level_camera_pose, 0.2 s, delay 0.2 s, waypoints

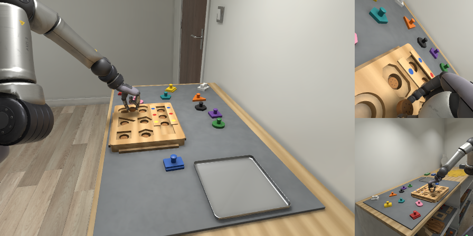R -171 382 773, 0 100 1, 97 0 23, 12, tips 12 22 105, 12 55 106, 6 38 54, -9 36 48. Base. Camera 1250, 2 48 88, 100 -3 0
R457596443500600501597500523012t500500500i500500500m500500500r500500500 B500500500

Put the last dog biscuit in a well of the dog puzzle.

R447596450500600501596500527000t500510498i501490498
